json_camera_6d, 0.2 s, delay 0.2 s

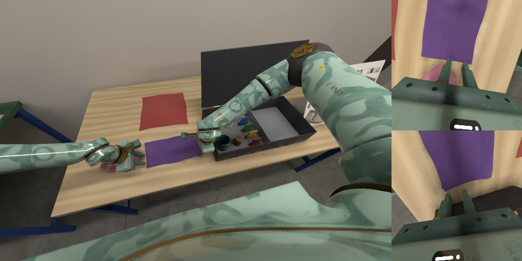R 34 76 625, -4 40 91, -22 -90 38, 26. L -245 132 597, 29 32 90, 21 90 -38, 26. Base. Head -14 55. Camera 604, 0 -57 -82
{"right": {"position": [0.034, 0.076, 0.625], "rotation": [-0.974, 0.186, -0.128, -0.221, -0.897, 0.384], "gripper": 0.026}, "left": {"position": [-0.245, 0.132, 0.597], "rotation": [0.933, -0.305, -0.193, 0.214, 0.898, -0.384], "gripper": 0.026}, "base": [0.000, 0.000, 0.000], "head": [-0.242, 0.961]}

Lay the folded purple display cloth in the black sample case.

{"right": {"position": [0.043, 0.059, 0.601], "rotation": [-0.975, 0.184, -0.121, -0.220, -0.856, 0.468], "gripper": 0.026}, "left": {"position": [-0.254, 0.115, 0.567], "rotation": [0.927, -0.331, -0.177, 0.216, 0.857, -0.469], "gripper": 0.026}, "base": [0.000, 0.000, 0.000], "head": [-0.242, 0.961]}
